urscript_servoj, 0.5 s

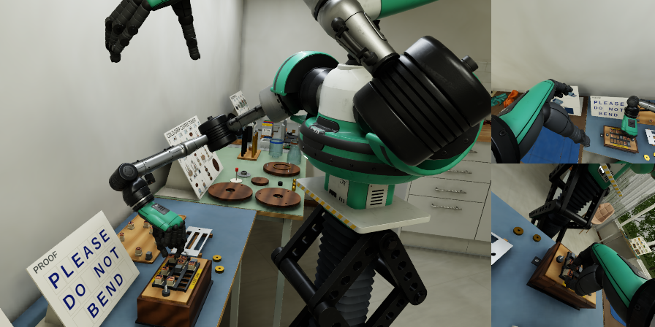R joints 51 34 -64 74 100 -95 -118, 399 -132 106, -3 15 -99, -85 51 10, 8, tips 16 31 124, 16 63 125, 7 45 62, -10 42 56, -22 41 51. L joints 102 43 -56 105 83 -95 68, 453 84 596, 0 -35 -94, -100 0 0, 96, tips 15 12 123, 21 -106 124, 4 -106 125, -13 -107 122, -28 -104 102. Torso joints 348. Base. Camera 524 677 611, -34 -89 -31, -94 34 6
servoj([0.8928, 0.5994, -1.1168, 1.2941, 1.7379, -1.6632, -2.0537]) # right
rq_move(235) # right
set_thumb([0.016, 0.031, 0.124]) # right
set_index([0.016, 0.063, 0.125]) # right
set_middle([0.007, 0.045, 0.062]) # right
set_ring([-0.010, 0.042, 0.056]) # right
set_little([-0.022, 0.041, 0.051]) # right
servoj([1.7878, 0.7473, -0.9739, 1.8368, 1.4453, -1.6564, 1.1867]) # left
rq_move(0) # left
set_thumb([0.015, 0.012, 0.123]) # left
set_index([0.021, -0.106, 0.124]) # left
set_middle([0.004, -0.106, 0.125]) # left
set_ring([-0.013, -0.107, 0.122]) # left
set_little([-0.028, -0.104, 0.102]) # left
set_torso([0.348])
set_base([0.000, 0.000, 0.0000])

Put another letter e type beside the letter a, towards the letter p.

servoj([0.8777, 0.7994, -1.0662, 1.3927, 1.8248, -1.6188, -1.9261]) # right
rq_move(233) # right
set_thumb([0.015, 0.030, 0.124]) # right
set_index([0.015, 0.063, 0.125]) # right
set_middle([0.007, 0.043, 0.071]) # right
set_ring([-0.010, 0.040, 0.062]) # right
set_little([-0.021, 0.039, 0.057]) # right
servoj([1.7897, 0.7453, -0.9740, 1.8353, 1.4454, -1.6578, 1.1871]) # left
